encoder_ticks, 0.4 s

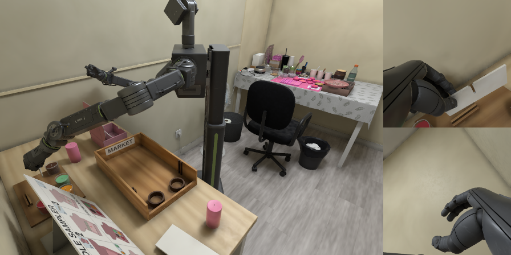R joints 39 8 -19 78 129 -59 -24, 546 16 375, -39 92 6, 68 24 69, 33, tips 13 16 105, 20 62 105, 5 62 105, -9 34 56, -18 33 50. L joints 93 64 -120 70 68 -25 74, 632 497 147, 28 -23 -93, -78 -62 -8, 0, tips 13 -33 104, 20 -45 105, 5 -45 105, -8 -35 50, -18 -34 45. Torso joints 743. Base. Camera 69 1118 682, -3 -86 -51, -100 3 1
2490,2135,1837,2935,3511,1379,1771,33,13,16,105,20,62,105,5,62,105,-9,34,56,-18,33,50,3112,2773,684,2848,2819,1763,2888,0,13,-33,104,20,-45,105,5,-45,105,-8,-35,50,-18,-34,45,743,0,0,2048

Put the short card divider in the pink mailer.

2551,2087,1821,2838,3530,1346,1735,33,13,16,105,20,62,105,5,62,105,-9,34,56,-17,33,50,3125,2888,801,3128,2544,1785,3083,0,14,-39,103,19,-43,104,5,-43,104,-9,-35,50,-18,-34,45,743,0,0,2048
